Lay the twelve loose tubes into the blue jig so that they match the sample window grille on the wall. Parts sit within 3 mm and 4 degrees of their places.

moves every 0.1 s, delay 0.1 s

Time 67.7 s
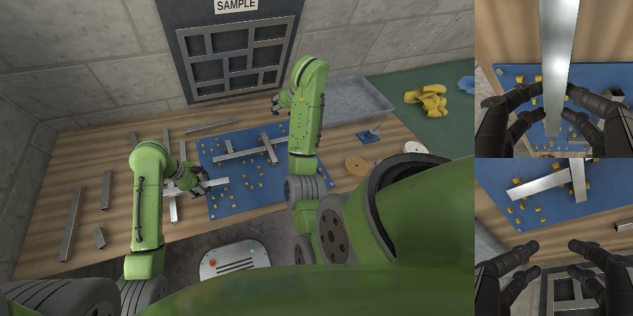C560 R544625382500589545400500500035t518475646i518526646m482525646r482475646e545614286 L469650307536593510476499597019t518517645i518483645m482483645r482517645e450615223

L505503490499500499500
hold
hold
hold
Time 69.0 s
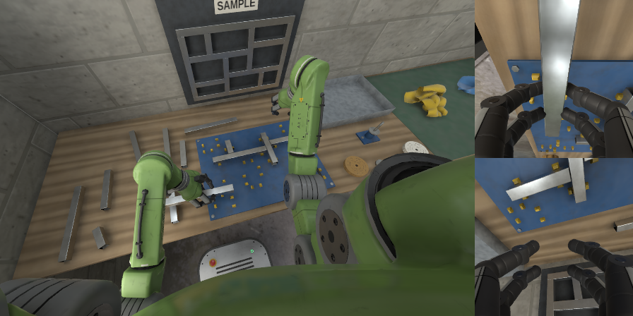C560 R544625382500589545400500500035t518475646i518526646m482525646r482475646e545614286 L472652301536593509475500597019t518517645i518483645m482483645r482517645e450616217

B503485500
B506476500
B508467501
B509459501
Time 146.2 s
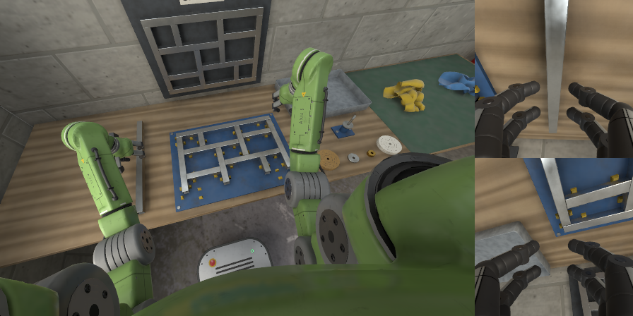C560 R544621382500589545400500500035t518475646i518526646m482525646r482475646e545610286 L393649340489592537404500472035t518525646i518475647m482475647r482525647e437614248

L501515498500499500500
L500527498
L500528497
L501522497
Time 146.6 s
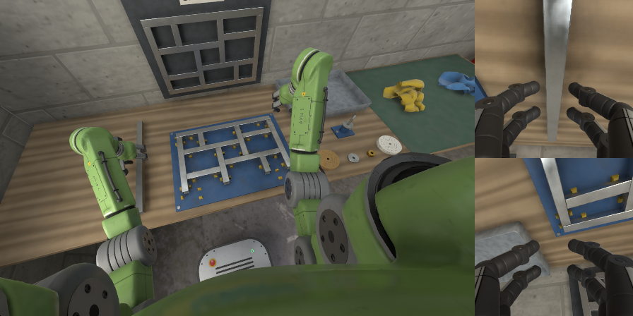C560 R544621382500589545400500500035t518475646i518526646m482525646r482475646e545610286 L393656340489592537404500471035t518525646i518475647m482475647r482525647e437616247

L501516497
L501511498t500498500i500503500m500503500r500497500
L501507498t500496500i500506500m500505500r500495500
L501505498t500496500m500505500
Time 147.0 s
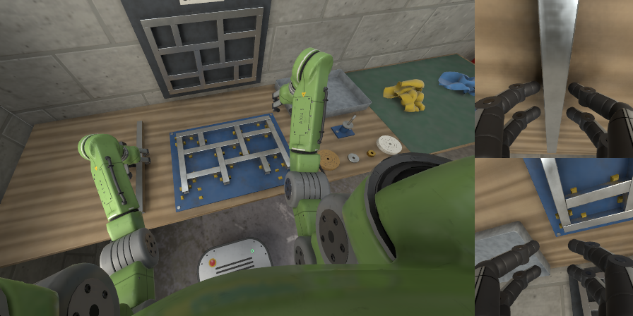C560 R544621382500589545400500500035t518475646i518526646m482525646r482475646e545610286 L393662340489592537404500471033t518524646i518476647m482476647r482524647e438619246

Lt500496500i500506500m500505500r500495500
Lt500496500i500506500m500505500r500495500
Lt500498500r500499500
Lt500492497i500512495m500512495r500487495
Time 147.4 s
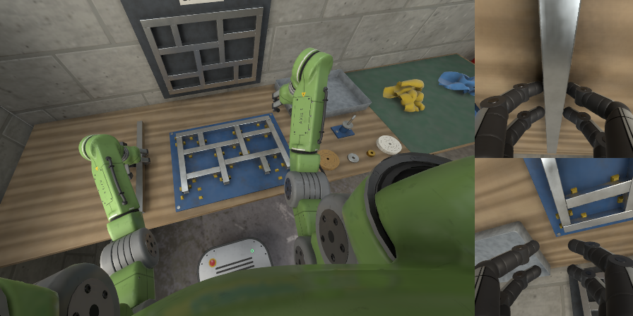C560 R544621382500589545400500500035t518475646i518526646m482525646r482475646e545610286 L393662340489592537404500471024t518520646i518480647m482481647r482520647e438619246

Lt500484493i500524489m500525488r500475488
Lt500479490i500530484m500531483r500468484
L500501497m500531484
L500496497t500479490i500530484m500532483r500468483
L500488497t500481492i500527487m500529486r500471486
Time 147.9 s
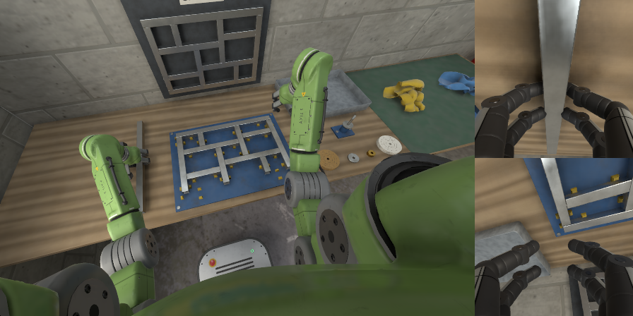C560 R544621382500589545400500500035t518475646i518526646m482525646r482475646e545610286 L393663340489592537404500471019t518518645i518483645m482483646r482518646e438619246

L500474498t500485494i500523490m500524489r500475489
L502465499500501500500t500482493i500526488m500528487r500472487
L509470504500506500500t500480491i500529485m500531484r500469484
L518482509500511500500t500478490i500531484m500532483r500467483
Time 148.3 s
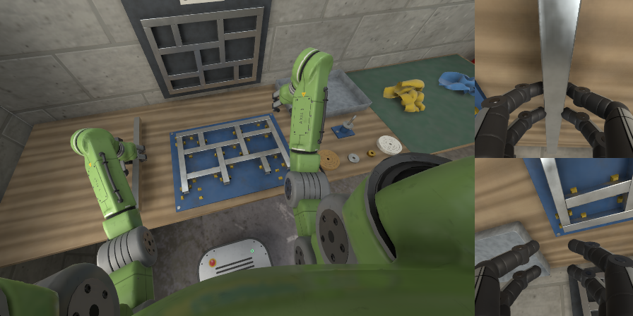C560 R544621381500589545400500500035t518475646i518526646m482525646r482475646e546610286 L393654340489592537404500471019t518518645i518483645m482483646r482518646e437616247

L527490509500516500500r500468483
L534492504500518500500t500479490
L540493499500519500500
L544494495501519500500
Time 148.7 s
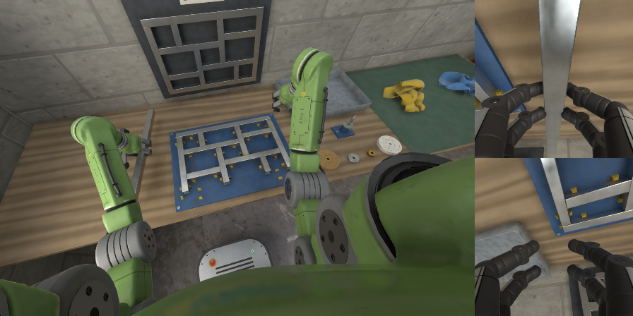C560 R544621381500589545400500500035t518475646i518526646m482525646r482475646e545610286 L404648344497592538400500492019t518518645i518483645m482483646r482518646e438613249

L547495492501519499500
L548496490500519499500
L549498488499520500500
L550499487500520500500
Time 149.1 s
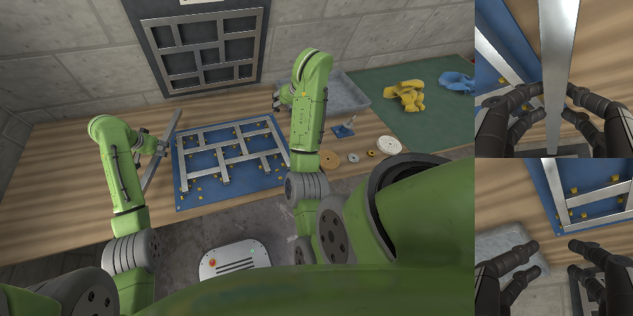C560 R544621381500589545400500500035t518475646i518526646m482525646r482475646e545610286 L423645343507592538402500519019t518518645i518483645m482483646r482518646e443614246

L550500485500519499500
L550500483500519499500
L550501482500519499500
L551502481500520499500
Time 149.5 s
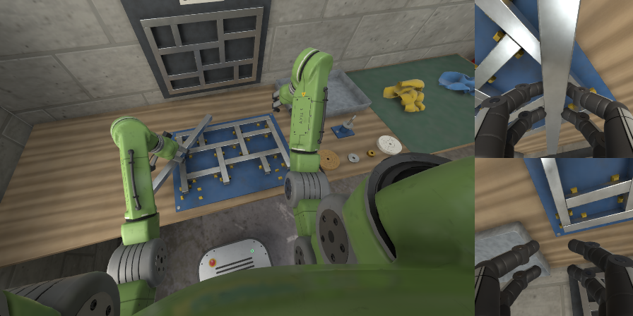C560 R544621381500589545400500500035t518475646i518526646m482525646r482475646e545610286 L444645338517592534411499546019t518518645i518483645m482483646r482518646e447614241

L550503480500520499500
L549504480500519499500
L549504479500519499500
L548505479499519500500
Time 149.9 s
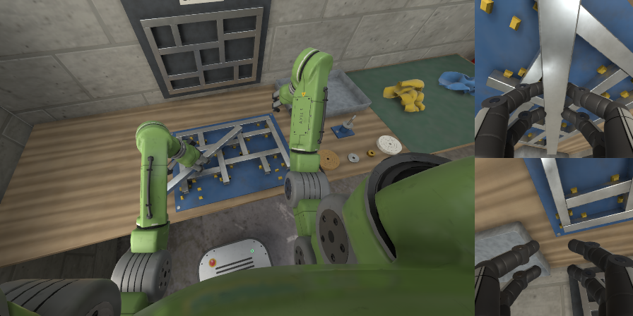C560 R544621382500589545400500500035t518475646i518526646m482525646r482475646e545610286 L465646331526592528427500569019t518518645i518483645m482483646r482518646e450615236

L547505478499520500500
L546506478500520499500
L545507478500519499500
L542507479500518499500
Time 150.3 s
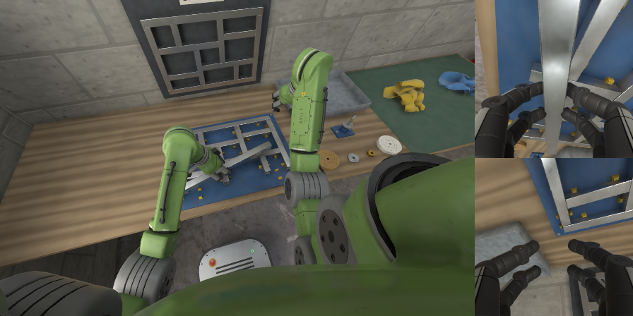C560 R544621382500589545400500500035t518475646i518526646m482525646r482475646e545610286 L485648323533592519450500587019t518518645i518483645m482483646r482518646e452615235

L535506481500516499500i500530485
L526505485500512500500
L514503490500507500500
L505501495
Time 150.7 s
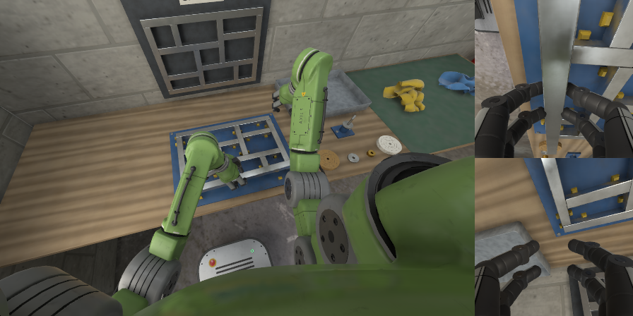C560 R544621382500589545400500500035t518475646i518526646m482525646r482475646e545610286 L501650316537592511471500596019t518518645i518483645m482483646r482518646e454616236

hold
hold
hold
hold
L499508498
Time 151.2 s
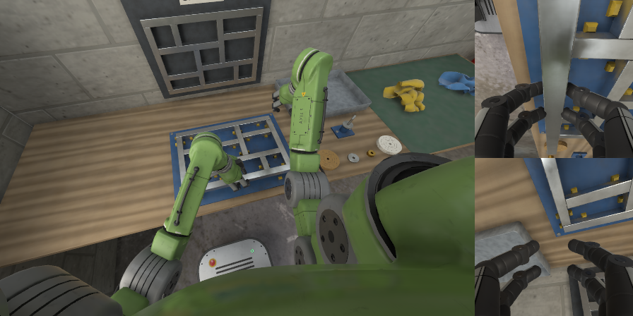C560 R544621382500589545400500500035t518475646i518526646m482525646r482475646e545610286 L502650316537592510473500596019t518518645i518483645m482483646r482518646e454616236

L499515498
L499516499
L499512500500499500500
L499508500
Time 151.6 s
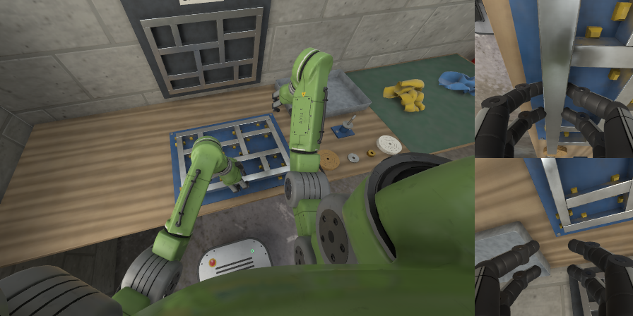C560 R544621382500589545400500500035t518475646i518526646m482525646r482475646e545610286 L502656316537592510473500596019t518518645i518483645m482483646r482518646e454618235

L499506499
L499507498
L500509498
L500506498
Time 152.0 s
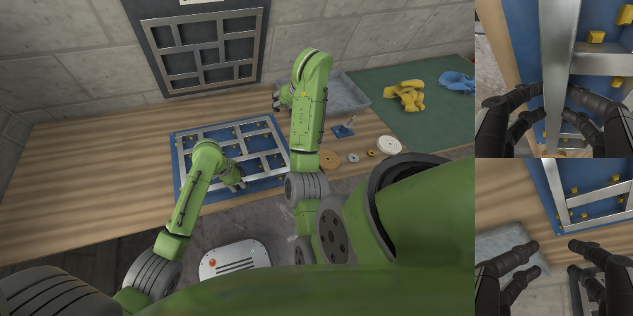C560 R544621382500589545400500500035t518475646i518526646m482525646r482475646e545610286 L501659316537592510472501596019t518518645i518483645m482483646r482518646e454619235

hold
hold
L500502497t500484493i500523490m500525488r500475489
L500503498t500494498i500508497m500509497r500491497
L500503498t500501500i500499500m500499500r500501500
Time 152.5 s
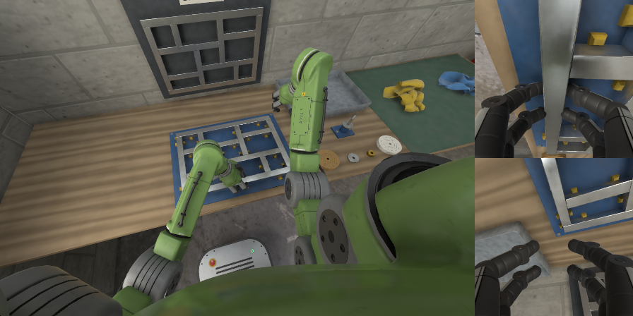C560 R544621382500589545400500500035t518475646i518526646m482525646r482475646e545610286 L502660317537592510472500596019t518518645i518483645m482483646r482518646e454620235

Lt500501500i500499500m500499500
L500500497t500502500i500499500m500499500r500502500
L500496497t500502500i500498500m500499500r500502500
L500482498t500503500i500497500m500497500r500503500
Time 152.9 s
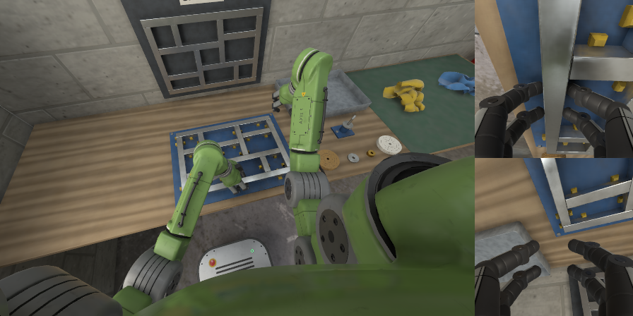C560 R544621382500589545400500500035t518475646i518526646m482525646r482475646e545610286 L502660317537592510472500596023t518520646i518481646m482480646r482520646e454620235

L500468498i500498500m500498500r500502500
L500462498t500508500i500492500m500491500r500508500
L501462499t500513500i500486500m500486500r500513500
L504459504t500516501i500482501m500483501r500517501
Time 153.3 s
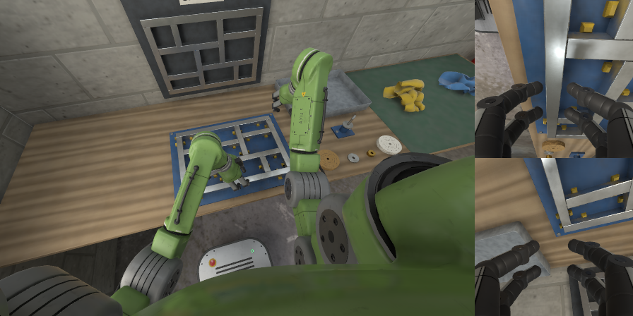C560 R544621382500589545400500500035t518475646i518526646m482525646r482475646e545610286 L502649317537592511472500596030t518524646i518478646m482477646r482523646e455615237

L508458510
L511470516m500492500r500508500
L512485518i500497500
L509496511t500501500
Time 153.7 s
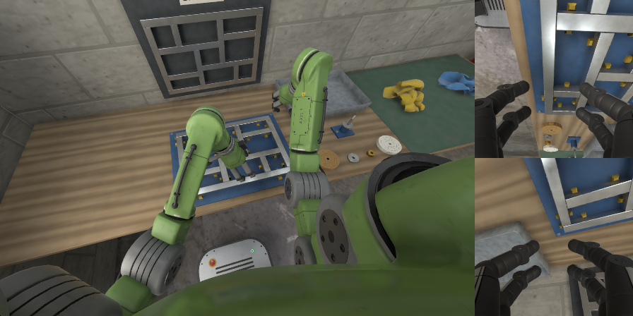C560 R544621382500589545400500500035t518475646i518526646m482525646r482475646e545610286 L505632322537592510472500596062t518539647i518461647m482461647r482539647e458606245

L503500502
hold
hold
hold
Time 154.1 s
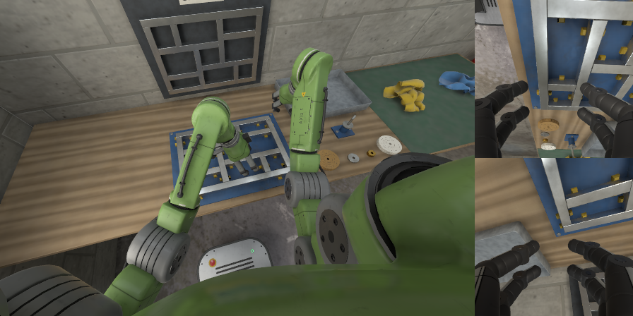C560 R544621381500589545400500500035t518475646i518526646m482525646r482475646e545610286 L507631325537592510472501596064t518540647i518460647m482460647r482540646e459605248

hold
L499502498
hold
L499502497
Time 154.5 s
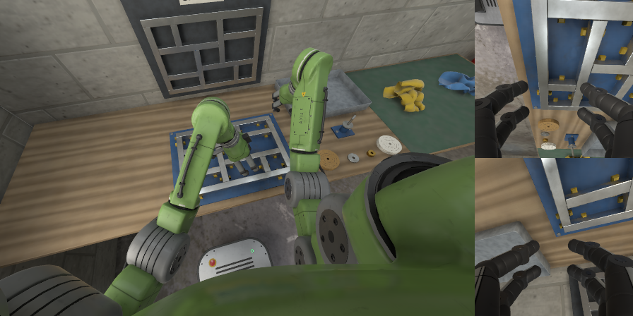C560 R544621382500589545400500500035t518475646i518526646m482525646r482475646e545610286 L507631325537592510472500596064t518540647i518460647m482460647r482540646e459605248

hold
hold
hold
hold
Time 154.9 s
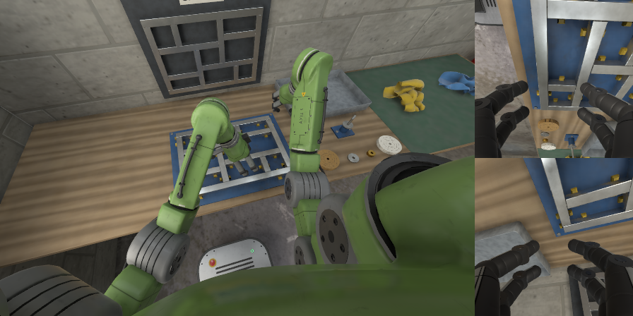C560 R544621382500589545400500500035t518475646i518526646m482525646r482475646e545610286 L507631325537592510472500596064t518540647i518460647m482460647r482540646e459605248

hold
hold
hold
hold
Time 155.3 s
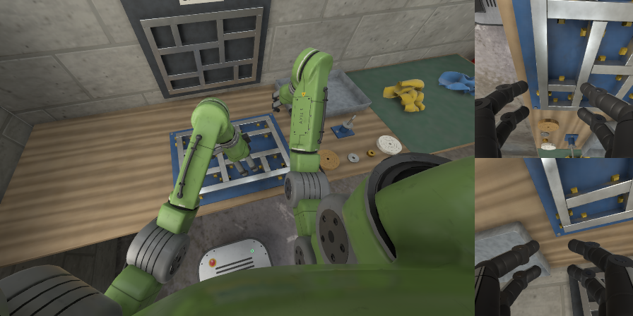C560 R544621382500589545400500500035t518475646i518526646m482525646r482475646e545610286 L507631325537592510472500596064t518540647i518460647m482460647r482540646e459605248

done
